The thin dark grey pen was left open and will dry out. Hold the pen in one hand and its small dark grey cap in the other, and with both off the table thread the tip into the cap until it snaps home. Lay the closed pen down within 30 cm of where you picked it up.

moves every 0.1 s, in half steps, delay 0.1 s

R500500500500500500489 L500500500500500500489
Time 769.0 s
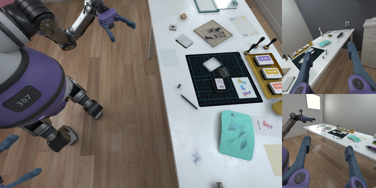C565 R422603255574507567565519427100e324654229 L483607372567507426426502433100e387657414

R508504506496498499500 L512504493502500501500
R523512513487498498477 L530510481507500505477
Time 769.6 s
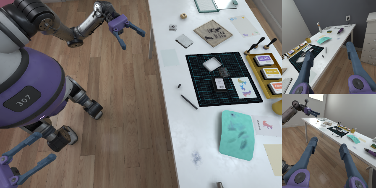C565 R433609261571518568569501427066e331652228 L497614365565518426425501434086e398656418

R565536540463492494500 L584560451517498514481
R566536538461492493489e562480506 L583560453515498513488
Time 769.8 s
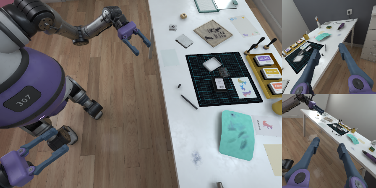C565 R442614267569528567571487431055e341648227 L509622358564528429425501433054e412654420

R566536538461494493500 L583560453514498515500
R565536540463494494488 L582562452516498516489
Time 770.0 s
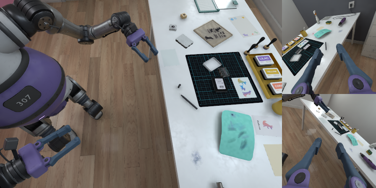C565 R449618272568535564573475436044e348646228 L518629352563535430426500433044e422652420

R566536538463494494500 L582562452517500514500
R566534538461494493500 L582562454515500513500e582484469
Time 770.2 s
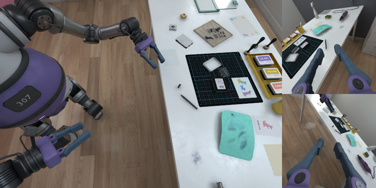C565 R456622276568542560574464442032e354643229 L527636347561543433426501433032e431650418

R568534539461494493500 L582564454514498515500e579484459
R568534539463494494500 L580564453514498515500e576480453
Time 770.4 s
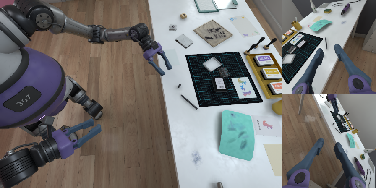C565 R462624279568548556574457448032e357641230 L534641343559548435426500433032e436649416

R567534536463494494500 L580564453515500513500e573478446
R566534535461494493500 L578566454515500513500e570480436
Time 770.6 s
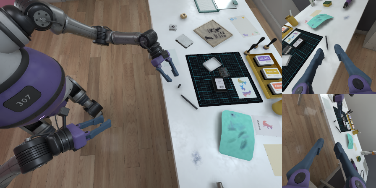C565 R469628284567554551574448457032e364638232 L543648338556554438426500433032e444647411

R555528530467494495500 L564556464514498512500
R537518520478496497500 L541538475509498508500
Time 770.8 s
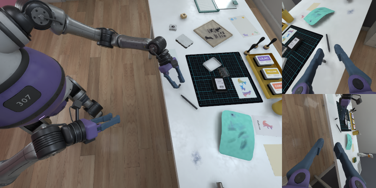C565 R476632288567559545574441467032e370634235 L551655333554561441426500433032e452644404

R533516520481498496500 L535538478507500507500
R544522525476496496500 L542554473509500508500
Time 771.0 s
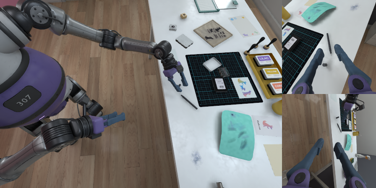C565 R480634290567562541573438473032e374631238 L555659331552564443426500433032e456643399

R539520522481496496500 L536546479507500507500
L515520489
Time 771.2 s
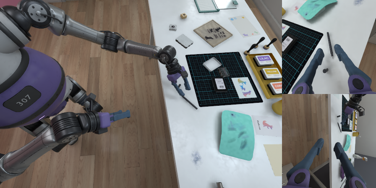C565 R485637293567564537573434480032e378629241 L560665328550568445426500433032e460641394

R502498501498500499500
hold
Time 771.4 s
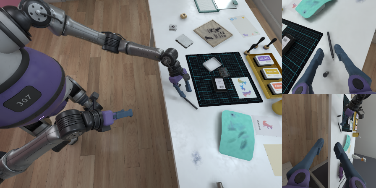C565 R486637293568564536573434482032e379628242 L561666328549568446426500433032e462640391

R500502500 L502502501502498501490
L502512497
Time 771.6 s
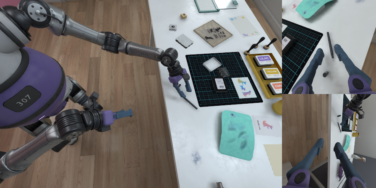C565 R486637293568564535573434482032e380627242 L561666328549569446426500432032e462640391

L503524488500500500500
L505532486
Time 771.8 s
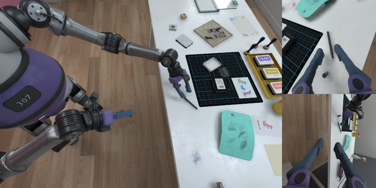C565 R486637293568564536572434482032e379627242 L561668327549569447426500432032e462640390

L504534491
L501530496
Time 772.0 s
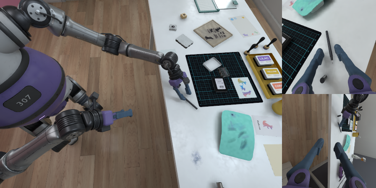C565 R486637293568564536573434482032e379627242 L562673325549569446426500432032e462641388

L501522498
L500514500
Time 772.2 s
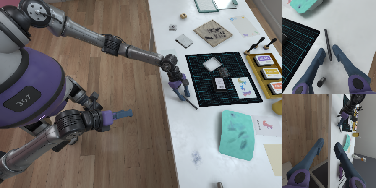C565 R486637293568564536573434482032e379627242 L562675325549569446426500432022e462641388

hold
hold
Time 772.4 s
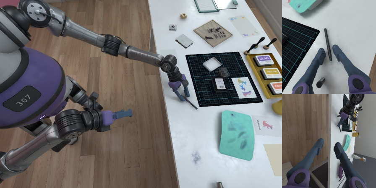C565 R486637293568564536572434482032e379627242 L562675325549568446426500432022e462642387

L500508500500502500490
L500508500500502500490
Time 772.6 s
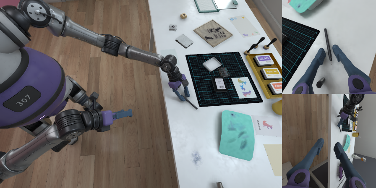C565 R486637293568564536572434482032e379627242 L562675325549568446426500433020e461642387

L502506501502500501487
hold
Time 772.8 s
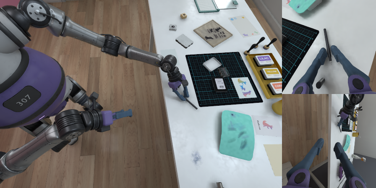C565 R486637293568564536572434482032e379627242 L561675325549568446426500433009e461642387

hold
hold
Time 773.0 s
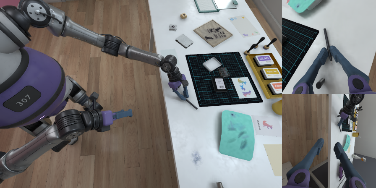C565 R486637293568564536572434482032e379627242 L561675325549569446426500433007e462641387

L503502502
L502488501
L502470501e502498501
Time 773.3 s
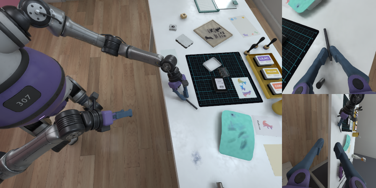C565 R486637293568564536572434482032e379627242 L562675325549569446426500433006e462641387

L500454500e503494502
L500452500
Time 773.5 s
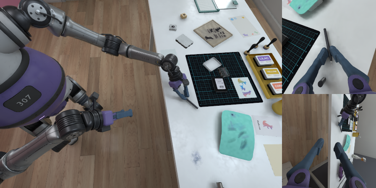C565 R486637293568564536573434482032e379628242 L562672325549569446426500433006e462641388

L500470500
L500492500
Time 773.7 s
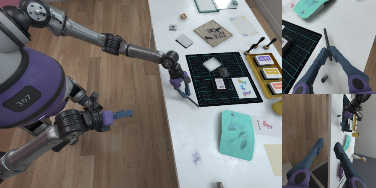C565 R486637293568564536572434482032e379627242 L562667325549569446426500433006e463640388

hold
L500500500
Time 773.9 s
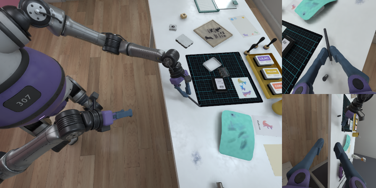C565 R486637293568564536573434482032e379627242 L562666325549569446426500433006e463640388

L497496498498502499500
R503502499 L483482493498510499500
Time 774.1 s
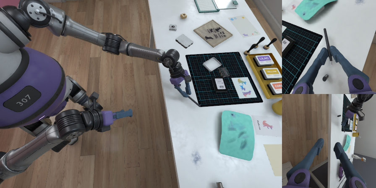C565 R486637293568564536573434482032e379627242 L561665325549568446425500433006e463640389

R507504500 L466470486500522500500
R509506501 L438466474500534500500
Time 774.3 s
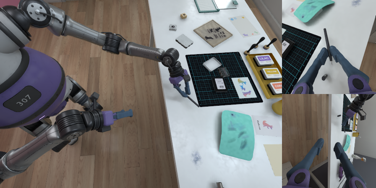C565 R486637293568564536573434482032e379627242 L559663324546568443422500437006e463640389

R510510500 L414468463499542502500
R510512500 L402474460499546502500e489508517
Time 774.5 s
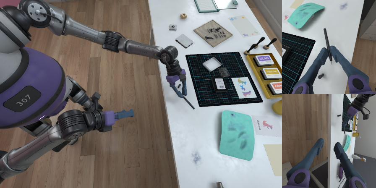C565 R488638293568564536573434482032e380627243 L549658319535568436412500452006e462640393

R510510500 L399478460499548502500e488508511
R512510501500498500500 L399482460499548502500e492506509
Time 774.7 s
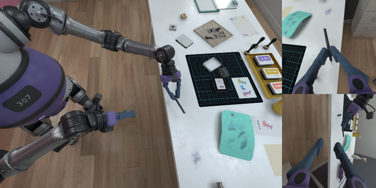C565 R489639293568564536573434482032e380627243 L540657316526568432407500464006e461640394

R511510502 L399482460499548502500e495504504
R510512500 L398486462499548502500e496506499
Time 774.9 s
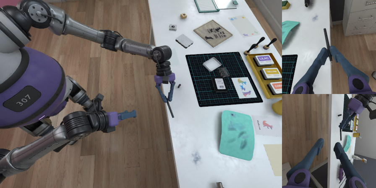C565 R490641293567564536573434482032e381627244 L529654312514568428402500481006e460641395

R510510500501500498500 L402486462499544502500e498504496
R507508500 L427490472500532500500e500502493
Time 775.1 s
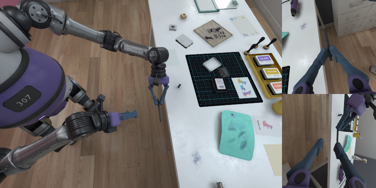C565 R491642293568564536573434482032e381627245 L518653308501568427400500499006e459642396

R504504501 L448490481500524500500e501502491
R506506499 L442486482499528502500
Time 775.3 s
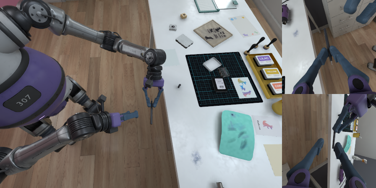C565 R492643293568564537572433482032e382627246 L510651304492568427401500511006e459642395

R507508500 L436484480499530502500
L459490486500520500500
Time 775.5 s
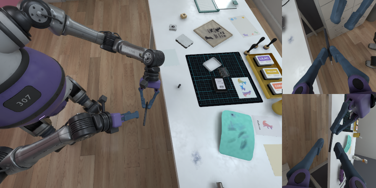C565 R492643293568564537572433482032e382627246 L504650303485568428402500520006e459642394

hold
hold
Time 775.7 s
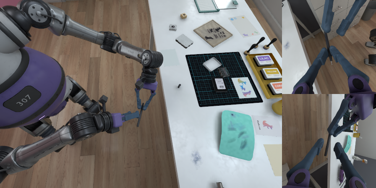C565 R493644293568564537572433482032e382627246 L501649302481568429403500526006e459642394

hold
R513514499
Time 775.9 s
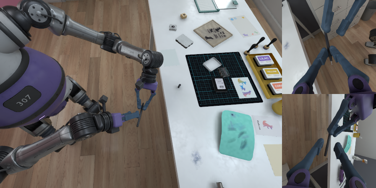C565 R493644293568564537572433482032e382627246 L501649302481568429403500526006e459642394

R524528500
R530532501 L500500500
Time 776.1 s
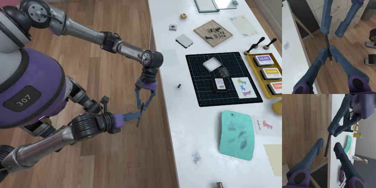C565 R495646293568564537572433482032e382627247 L501649302481568429403500526006e459642394

R529530500500498500492
R520520499
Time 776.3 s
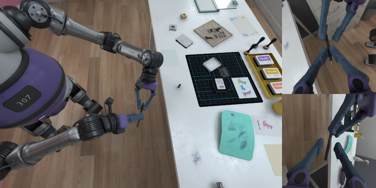C565 R498649293568564537573433482032e384626250 L501649302481568429403500526006e459642394

R510508500
R503502499
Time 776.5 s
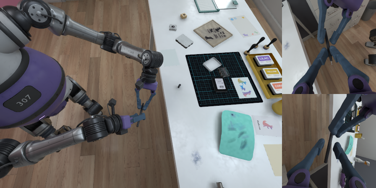C565 R500651293567564537573434483024e385625252 L501649302481568429403500526006e459642394

hold
R500500500500500500476
